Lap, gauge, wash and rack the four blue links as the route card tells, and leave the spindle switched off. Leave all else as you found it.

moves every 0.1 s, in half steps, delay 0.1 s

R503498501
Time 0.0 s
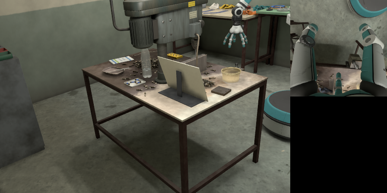C525 R669651789500600500482500402158t500410647i585472647m553573647r447573647l415472647e742517792

Ri502499499l498499499
Ri510497495l490497495
Ri519494489l481494489
Ri518494489l482494489
Ri516495489l484495489
Ri512496491l488496491
hold
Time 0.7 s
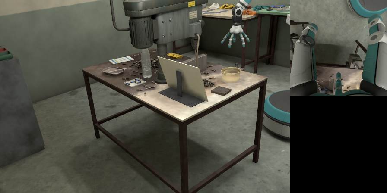C525 R669651789500600500482500402158t500410647i605466635m553573647r447573647l395466635e742517792

hold
R503496503500502500500
R514490510500510500500t500504500m498497500r502497500
R529484522500522500500t500507500m496494500r504494500
R551472538500540500500t500510500m494492500r506492500
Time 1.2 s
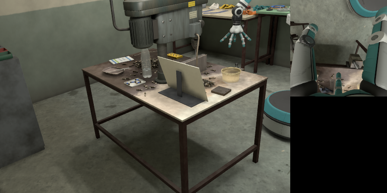C525 R670650790500600500479500402158t500411647i613463629m552572647r448572647l387463629e743516792

R568460551500556500500t500510500m494492500r506492500
R579454558500566500500t500509500m494492500r506492500
R582454561500568500500t500507500m494491500r506491500
R579454560500566500500t500505500m494491500r506491500
R574458555500562500500t500505500m494491500r506491500
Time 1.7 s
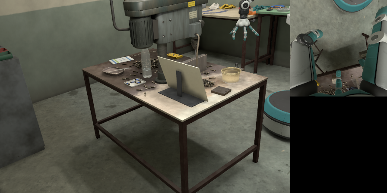C525 R688640803500600500432500426131t500426647i613463629m543559647r457559647l387463629e759504798

R555468543499546498500t500506500m494491500r507491500
R535480528499528498500t500507500m493491500r507491500
R517490513502514499500t500508500m493491500r507491500
Rt500508500m493491500r507491500
Rt500508500m493491500r507491500
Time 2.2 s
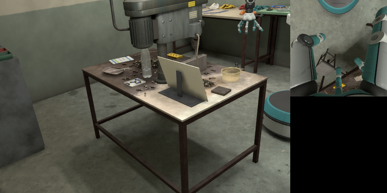C525 R701633813499600500410499457102t500436647i613463629m533546647r467546647l387463629e772498800

Rt500508500m493491500r507491500
Rt500509500m493490500r507490500
Rt500510500m493490500r507490500
R503498503t500510500m497495500r503495500
R505496502t500511500m497495500r503495500
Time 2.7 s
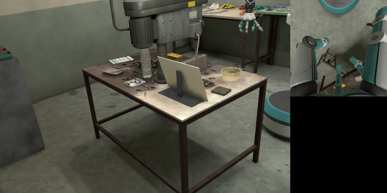C525 R701633813500600500410500457071t500449647i613463629m523532647r477532647l387463629e772498800

Rt500511500m497497500r502497500
R503498501t500511500
Rt500506499
Rt500502499m499498499r502498499
Rt500502500m500499500r501499500 B500501501
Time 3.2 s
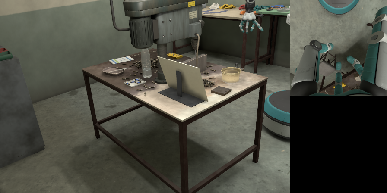C525 R701632813500600500410500457052t500465647i613463629m519527647r480527647l387463629e772498800

B502506503
B504512506
B506519509
B508526512
B510532516
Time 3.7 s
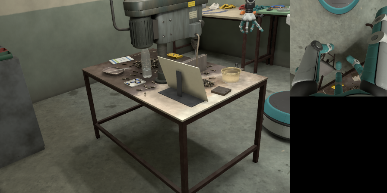C525 R698632807500600500411500455050t500467647i613463629m519527647r481526647l387463629e770498794

B511537519
B513541521
B514546523
B515551526
B517556528
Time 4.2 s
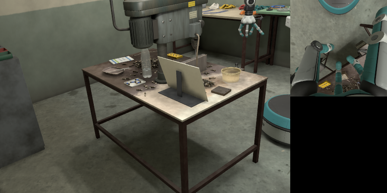C525 R689632781500600500414500450050t500467647i613463629m519527647r481526647l387463629e760498771

B518560529
B518562531
B519564532
B519566533
B520568534
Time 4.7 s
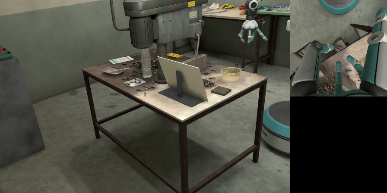C525 R675632731500600500421500439050t500467647i613463629m519527647r481526647l387463629e748498733

B520569535
B520568534
B519567534
B519566533
B519565532
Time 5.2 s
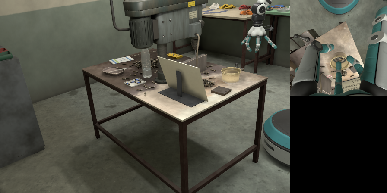C525 R668632677500600500429500429050t500467647i613463629m519527647r481526647l387463629e740498688

B519563531
B518559530
B516555528
B515552526
B514547524
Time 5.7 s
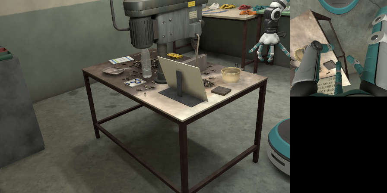C525 R667632628500600500438500421050t500467647i613463629m519527647r481526647l387463629e737498648

B513542521
B511537518
B510531515
B508525513
B506519510
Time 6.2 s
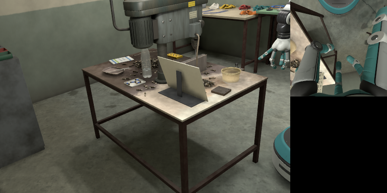C525 R670632595499600500444500417050t500467647i613463629m519527647r481526647l387463629e739498621

B504513507
hold
B502502501
B504501500
B507502500
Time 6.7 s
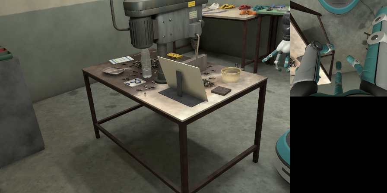C525 R672632587499600500446500416050t500467647i613463629m519527647r481526647l387463629e739498613

R499500498499500498500 B511503500
B515504500
B518505501
B521506501
B525507501
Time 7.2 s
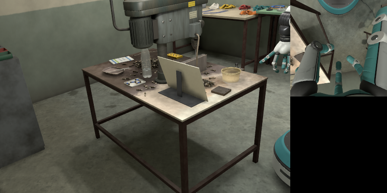C525 R666632582500600500446500416050t500467647i613463629m519527647r481526647l387463629e733498609

B528507501
B531508501
B534509502
B537510502
B540511502
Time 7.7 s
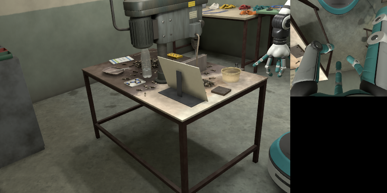C525 R653632572500600500447500415050t500467647i613463629m519527647r481526647l387463629e720498599

B543512501
B545512502
B547513502
B549513502
B551514502
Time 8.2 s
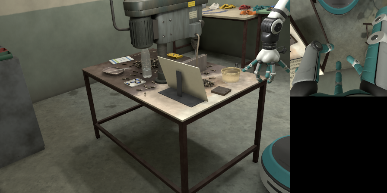C525 R635632558500600500447500415050t500467647i613463629m519527647r481526647l387463629e700498584

B552514502
B554514502
B555515502
B556516503
R503498501 B557516503
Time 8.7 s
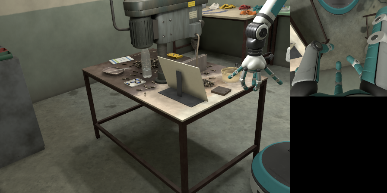C525 R612632539500600500448500415050t500467647i613463629m519527647r481526647l387463629e676498565

B558515502
B558515502
B558516502
B558516503
B558516503
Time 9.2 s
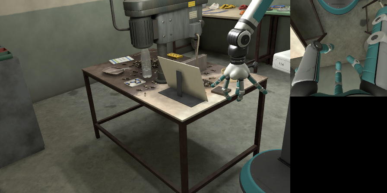C525 R584632515500600500449500414050t500467647i613463629m519527647r481526647l387463629e650498544

B557515502
B556515502
B555515502
B555515502
B553514502
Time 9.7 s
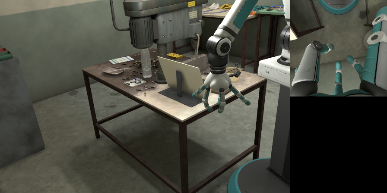C525 R559632494500600500450500414050t500467647i613463629m519527647r481526647l387463629e625498523

B551514503
B549514502
B548513502
B545512502
B543511502
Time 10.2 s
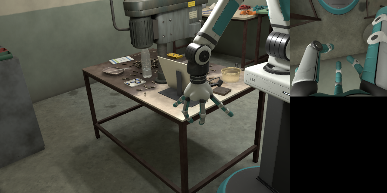C525 R537632474500600500450500413050t500467647i613463629m519527647r481526647l387463629e603498504

B540511502
B538510502
B535509501
B532509501
B529508501
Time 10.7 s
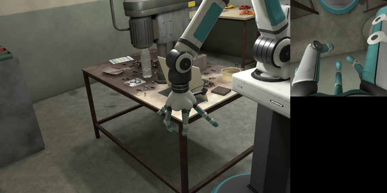C525 R519632459500600500451500413050t500467647i613463629m519527647r481526647l387463629e585498490

B525507501
B522506501
R501498504 B519505501
B515504501
B512503500
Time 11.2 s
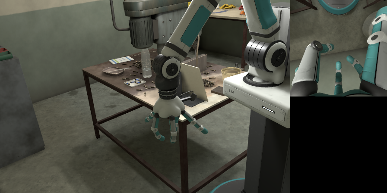C525 R509632450500600500451500413050t500467647i613463629m519527647r481526647l387463629e574498481

B508502500
B505501500
hold
B504502495
B508503488
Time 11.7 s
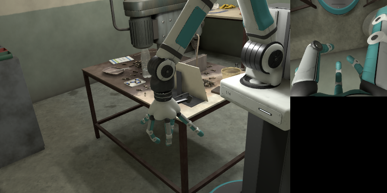C525 R505632447500600500451500413050t500467647i613463629m519527647r481526647l387463629e571498478

B513505481
B518507474
B524509467
B528510461
B532511455
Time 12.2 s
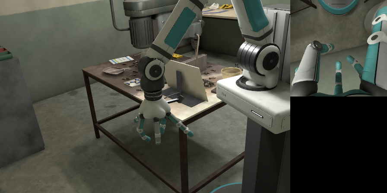C525 R496632450500600500444500417050t500467647i613463629m519527647r481526647l387463629e563498475

B536512450
B540513444
B543514439
B546515435
B549515431
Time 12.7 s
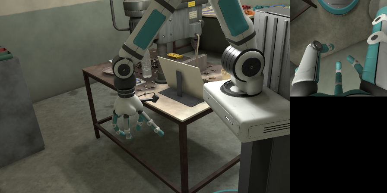C525 R472632461500600500429500430050t500467647i613463629m519527647r481526647l387463629e543498472

B552516427
B554517424
B556517422
B557517420
B558518419
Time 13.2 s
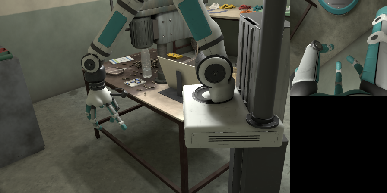C525 R443632484500600500412500453050t500467647i613463629m519527647r481526647l387463629e515498474

B558518418
B558517418
B557517419
B557517421
B555517423
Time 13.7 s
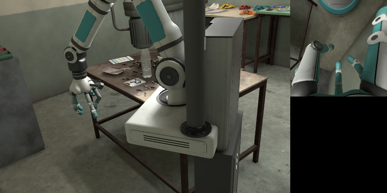C525 R421632517500600500402500482050t500467647i613463629m519527647r481526647l387463629e486498486

B553517425
B551516428
B549516431
B546515435
B542514440
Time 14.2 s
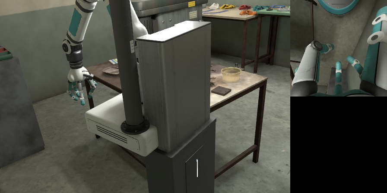C525 R410632552500600500401500511050t500467647i613463629m519527647r481526647l387463629e464498504

B538513446
B535512451
B531510456
B526509463
B521508469
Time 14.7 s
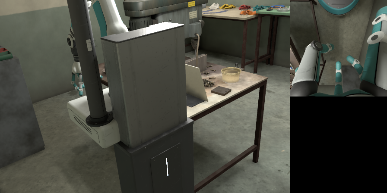C525 R408632579500600500405500531050t500467647i613463629m519527647r481526647l387463629e452498520

B517506476
B512504483
B507503490
B503502495
B504502496
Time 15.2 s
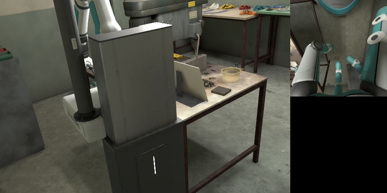C525 R410632590500600500408500539050t500467647i613463629m519527647r481526647l387463629e448498527

B508505493
B514509487
B521513481
B526516477
B531518472
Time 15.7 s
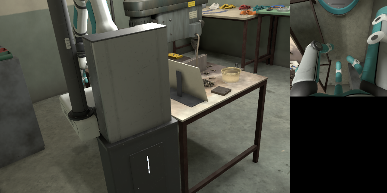C525 R408632595500600500409500542050t500467647i613463629m519527647r481526647l387463629e443498532

B535521468
B540524464
B544526460
B547527456
B550529454
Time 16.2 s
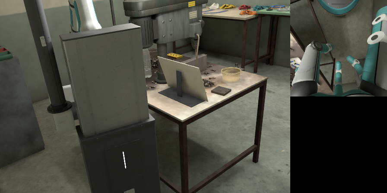C525 R401632614500600500416500554050t500467647i613463629m519527647r481526647l387463629e428498547

B553530452
B555531450
B556532449
B556532449
B556532449
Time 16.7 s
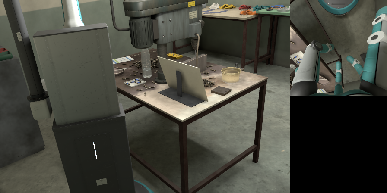C525 R398632643500600500427500569050t500467647i613463629m519527647r481526647l387463629e411498572

B556532449
B555532450
B553530452
B550529454
B547527457
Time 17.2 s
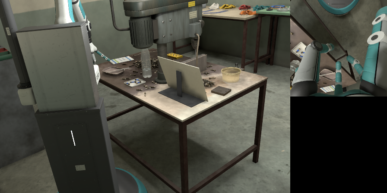C525 R399632673500600500442500581050t500467647i613463629m519527647r481526647l387463629e399498601

B544526460
B540524463
B535521467
B530518472
B526515477
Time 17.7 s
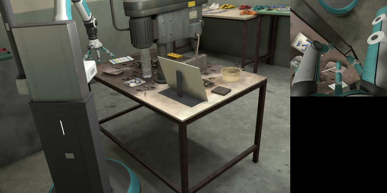C525 R404632696500600500455500589050t500467647i613463629m519527647r481526647l387463629e393498624

B520512481
B515509486
B509506491
B504503496
B501506493
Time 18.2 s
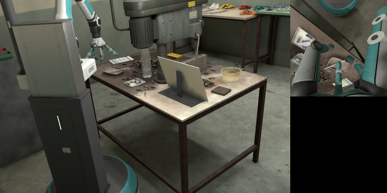C525 R408632706500600500461500592050t500467647i613463629m519527647r481526647l387463629e392498635

B503514483
B507524470
B511533459
B514541449
B516548440
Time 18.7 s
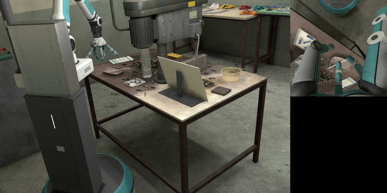C525 R410632708500600500469500595050t500467647i613463629m519527647r481526647l387463629e387498639

B518552433
B519556428
B520558425
B521558424
B521557426
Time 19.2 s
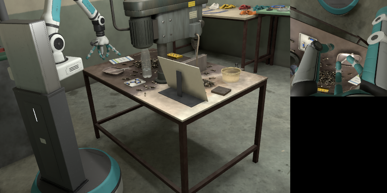C525 R413632714500600500491500600050t500467647i613463629m519527647r481526647l387463629e375498654

B519554430
B517550436
B515544444
B512536453
B509528463
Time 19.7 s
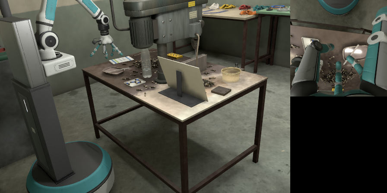C525 R420632720500600500518500598050t500467647i613463629m519527647r481526647l387463629e367498671

B506519474
B502510487
hold
hold
hold
